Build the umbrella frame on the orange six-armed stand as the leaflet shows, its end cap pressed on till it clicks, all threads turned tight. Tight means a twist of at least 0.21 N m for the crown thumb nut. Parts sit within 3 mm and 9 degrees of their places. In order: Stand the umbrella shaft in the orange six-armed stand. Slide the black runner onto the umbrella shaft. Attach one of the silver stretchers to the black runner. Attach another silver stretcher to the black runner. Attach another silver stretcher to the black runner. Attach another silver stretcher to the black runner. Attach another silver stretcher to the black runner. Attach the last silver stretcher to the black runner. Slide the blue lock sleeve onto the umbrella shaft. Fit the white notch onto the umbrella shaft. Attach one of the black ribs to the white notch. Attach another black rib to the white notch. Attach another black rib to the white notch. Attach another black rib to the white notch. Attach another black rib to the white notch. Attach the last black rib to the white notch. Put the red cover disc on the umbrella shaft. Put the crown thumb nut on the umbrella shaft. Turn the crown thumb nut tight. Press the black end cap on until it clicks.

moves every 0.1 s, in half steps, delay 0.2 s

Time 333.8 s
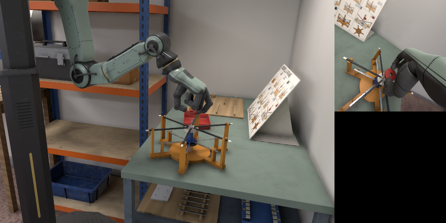C519 R522578476500600501594500467020t522529629i523582630m508554576r486552567e421553517

hold
hold
hold
hold
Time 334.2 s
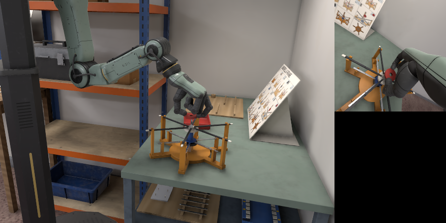C519 R523581476500600500594500467020t522529629i523582630m508554576r486552567e421554518

hold
R502500500500500502500
R502500500502500504500
hold
R502502500502500502500
R500502500502500504500
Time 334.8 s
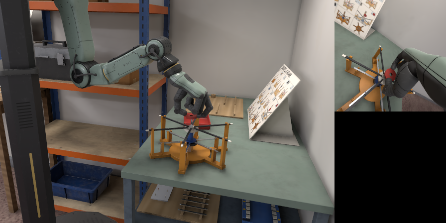C519 R523581476498600501594502467020t522529629i523582630m508554576r486552567e422553517

R500500500502500504500
R502500500502500502500
R502500500502500502500
R500500500504500502500
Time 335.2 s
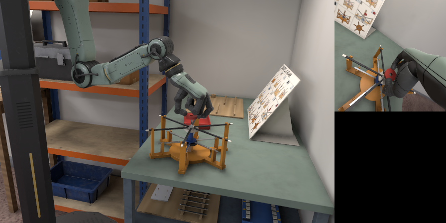C519 R523581476496600503594505467020t522529629i523582630m508554576r486552567e423553516

R500502500504500502500
R502502500502500504500
hold
R502500500502500502500
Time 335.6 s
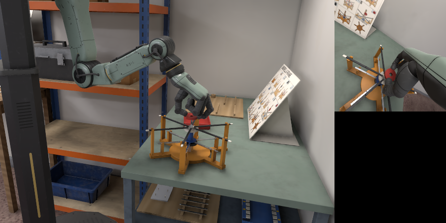C519 R523581476494600505594507467020t522529629i523582630m508554576r486552567e424553516

R500502500502500502500
R500504500502500502500
R500508502502500502500
R500510500
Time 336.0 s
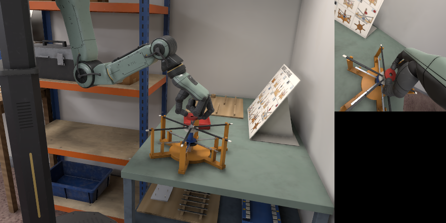C519 R523582476492599506594510467020t522529629i523582630m508554576r486552567e426553515

R500510500
R500510500
R500510500
R500510500
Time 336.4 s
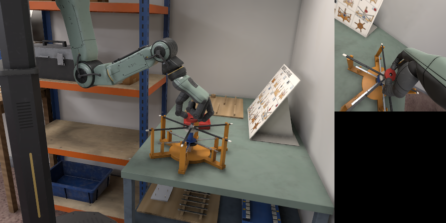C519 R523584476491599507594510467020t522529629i523582630m508554576r486552567e426553515

R500510500
R500510500
R498510502
R498510502
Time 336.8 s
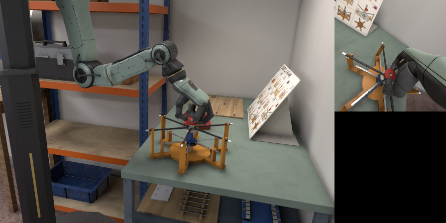C519 R523586476491599507594510467020t522529629i523582630m508554576r486552567e425553515

R500510500
R500510500
R500508500
hold
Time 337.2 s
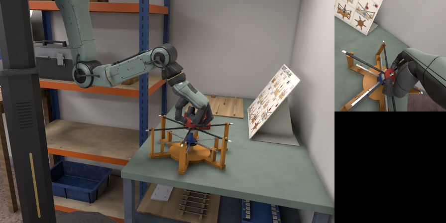C519 R523589476491599507594510467020t522529629i523582630m508554576r486552567e424553516

hold
Rt501505498i501495498
Rt500502500i500498500
Rt500499500i500501500
hold
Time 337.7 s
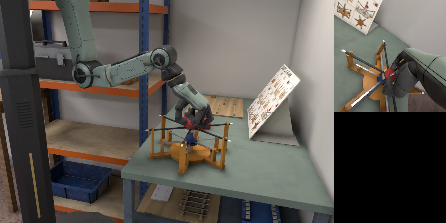C519 R523589476492599507594510467020t523529629i523582630m508554576r486552567e424553516

Rt500499500i500501500
Rt500498500i500501500
Rt500496500i500503500
Rt500495500i499506500m500499504r500499503
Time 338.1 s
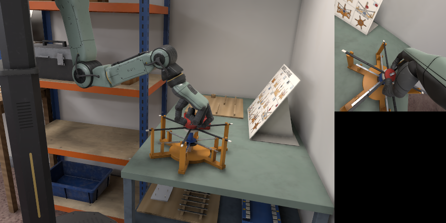C519 R523589476492599507594510467021t522528629i523583630m508554576r486552567e424553516

Rm500498508r500499506
Rm500498509r500499506
Rm500500507r500499507
Rm500500506r500499506
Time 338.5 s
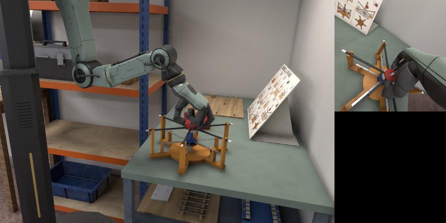C519 R523589476492599507594510467028t522523629i522589630m508552583r486550573e424553516

Rr500498505
hold
hold
R500474500t499503499i500496500m500501501
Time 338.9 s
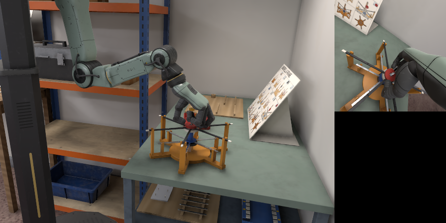C519 R523589476492599507594510467029t523523629i522589630m508552589r486548579e424553516

R500448500t500504499i501495500
R500438500i500496500
R500444504
R503462524500492500500t501507499i501494498m500500497r500501498
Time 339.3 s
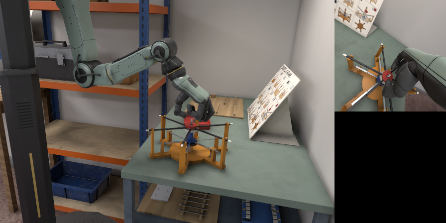C519 R523580476492599507594510467024t522526628i523585630m508553590r486548579e427552514

R504484552500484498500t500502500i500499500m500499500r500500501
R505504582500476496500t500502500i501497499m500499500r500501500
R509514606500468496500t499498501i499503501r500500501
R510522618500464496500
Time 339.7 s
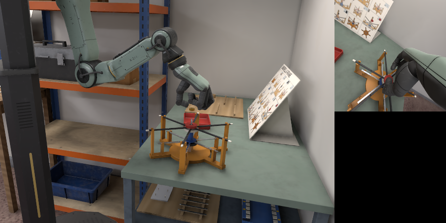C519 R524575484493600506596509475018t523530628i523582630m508552589r486548579e427552515

R512526622500462496500
R512530624500462496500i500501500
R512532624500464496500
R510532626500464496500
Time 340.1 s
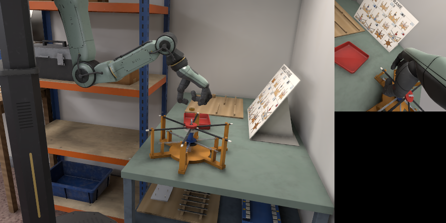C519 R527581514494600502600506506020t522529629i522584630m508552589r486549579e422554521

R510534626500462496500
R512534624500462498500
R512534622500462498500
R512534622502462496500
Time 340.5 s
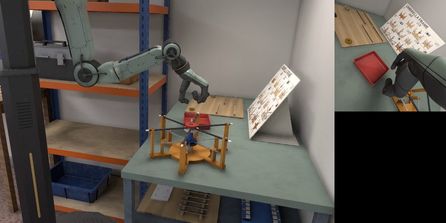C519 R530587538496600499595504531020t522529629i523584630m508552589r486549579e422554524

R510534624502462496500
R510534624502462496500
R510534620504462498500
R511532612504464498500
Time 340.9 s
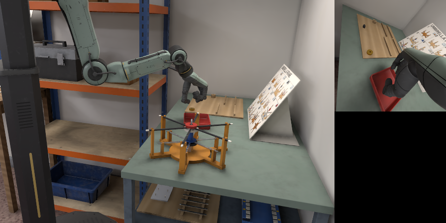C519 R533596569498600497580503560020t522529629i523584630m508552589r486549579e430552529

R509530600504468498500
R505528582506474498500
R504526564506478498500
R503528540504486498500
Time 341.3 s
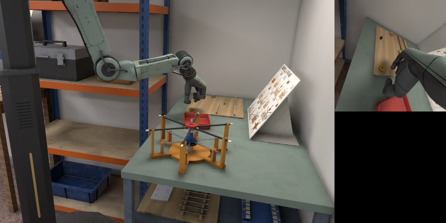C519 R535603592499600498563502578020t522529629i523584630m508552589r486549579e440549535

R501528520502494498500
R502518506502498500500
hold
hold
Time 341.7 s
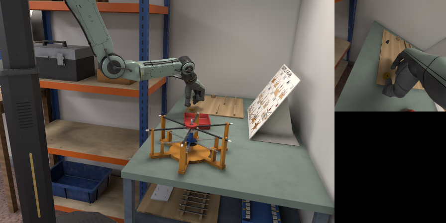C519 R535608598500600499557501582020t522529629i523584630m508552589r486549579e443548538

hold
hold
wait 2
R500512500
R498524500500502498500
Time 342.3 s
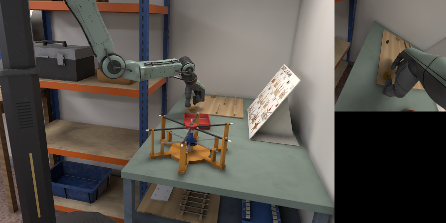C519 R535608597500600500557500582020t522529629i523584630m508552589r486549579e443548538

R498526500
R498522498
R500512498
hold
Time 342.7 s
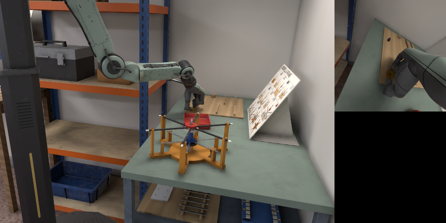C519 R535614597500600500558500581020t522529629i523584630m508552589r486549579e442548537

hold
R500506500t500502500i500498500
R500510502t500505500i500495500
R500508502
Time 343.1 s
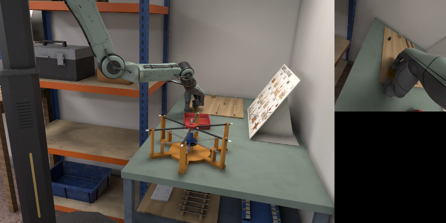C519 R535614597500600500558500581020t522529629i523584630m508552589r486549579e442548537

Ri500496501
R498506498i500496501
Rt500501500i500496501
Rt500499499i500499500
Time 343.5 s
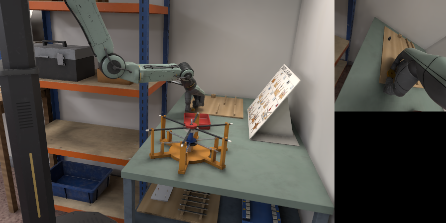C519 R536615598501600500558499581013t522533629i523579630m508552589r486549579e443548538

Rt501503498i501497499m500501498r500500498
R496502496t501507497i501493497m500500496r500500496
R498492498t501509497i501492497
R500482500t501509497i501491497m500500496r500500497
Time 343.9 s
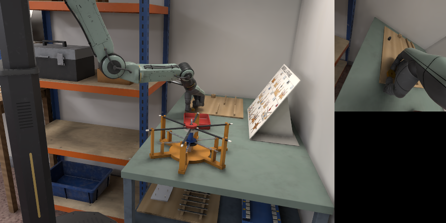C519 R535615597501600500558500581012t522534628i524577629m508552587r486549577e442548537

R500474500t501509497m500500496r500500497
R498472500m500500496r500500497
R500474500i502491497m500500496r500501497
R502480500m500500496r500501497
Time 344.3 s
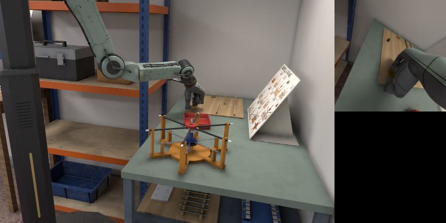C519 R535610597501600500558500581010t522535628i524577630m508552582r486549573e442548537

R502486500
R500492500i501490496m500501497r500501497
hold
hold
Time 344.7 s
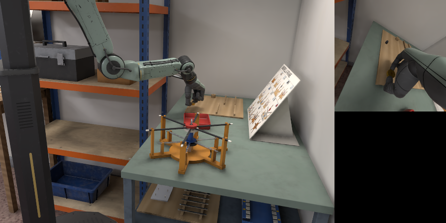C519 R535607597501600500558500581010t522535628i524577630m508553578r486550570e442548537

R500500500m500501499r500501498
R500498496
R499488480500502500500
R497478456500504500500
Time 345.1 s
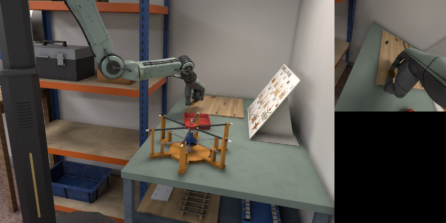C519 R535607597500600500558500581011t522535628i523577630m508554576r486551568e442548537

R494472428500508500500
R491470406500510500500
R489470390500512500500
R488470384500514502500
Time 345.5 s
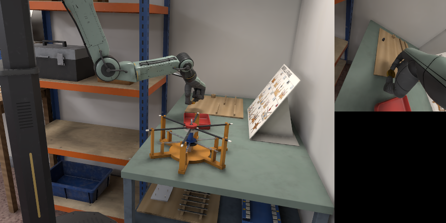C519 R534601582501600500563499578011t522535628i523577630m508554576r486551567e436550532

R486470382498514502500
R486468382498514502500
R486466382498514502500
R488466382498514502500
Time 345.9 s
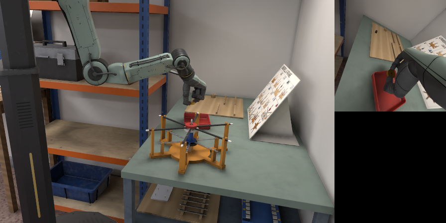C519 R530594556501600501571499571011t522535628i523577630m508554576r486551567e428553525

R488464382498514502500
R488460382498514502500
R490460382498512502500
R492460384498512502500
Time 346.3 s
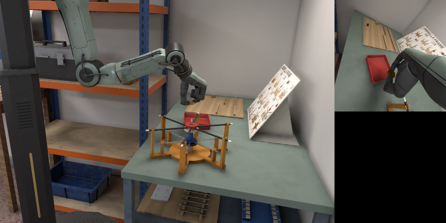C519 R527586530501600501578499563011t522535628i523577630m508554576r486551567e425553521

R492460382498510502500
R494462382498510502500
R496468386500510502500
R495474390498508502500
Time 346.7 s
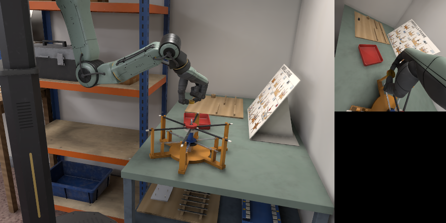C519 R525577504501600501583499556011t522535628i523577630m508554576r486551567e429552515

R497486402498506502500
R499500418498504502500
R500516438498504502500
R499528458
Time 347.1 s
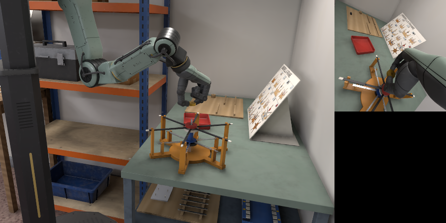C519 R523574482500600501585499552011t522535628i523577630m508554576r486551567e434550506

R499534478
R500530494
R500518500
hold
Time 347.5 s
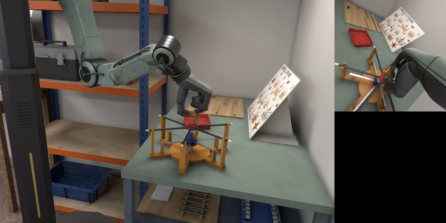C519 R523580476499600501586500551011t522535628i523577630m508554576r486551567e434549504

hold
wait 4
R500500500500500498500
hold
R500500500502500496500
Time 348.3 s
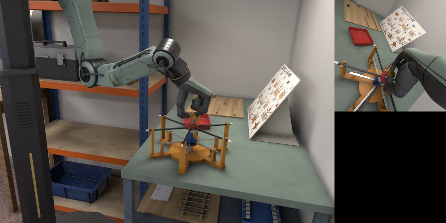C519 R523581476500600500586500551011t522535628i523577630m508554576r486551567e434550505

R500502500
R500504500502500498500t501508498i502490495
R500504500502500496500
R500506500
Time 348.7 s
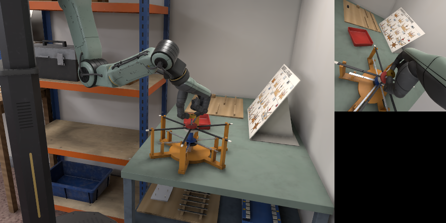C519 R523582476502600501586498551011t522535628i523577630m508554576r486551567e433550505

R500508500
R500508500
R500510500
R500510500
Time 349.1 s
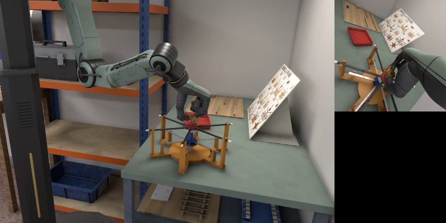C519 R523583476504600502586496551011t522535629i524576629m508554576r486551567e432550506

R500510500
R500510500
R498510502
R498506502
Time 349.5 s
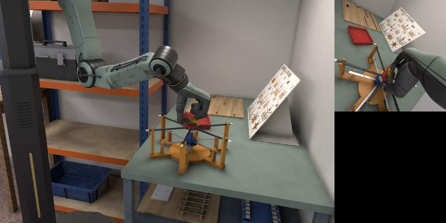C519 R524586476504600502586496551011t522535629i524576629m508554576r486551567e432550506

R500502500
hold
hold
R500500500500516500500
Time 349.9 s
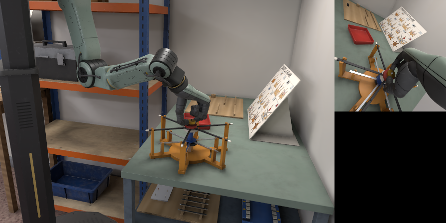C519 R523587476503600502586496551011t522535629i524576630m508554576r486551567e431550506

R500500500500534500500
R498500500500548498500
R498500500500558498500
R498500500498562500500
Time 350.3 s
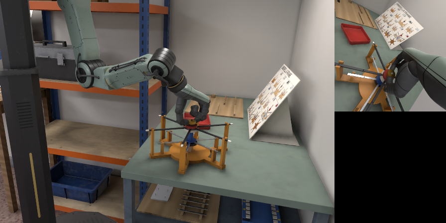C519 R523587476503600501594496535011t522535629i524576630m508554576r486551567e427552511

R498500500498562500500
R498500500500562498500
R498500500500560498500
R498500500498560500500
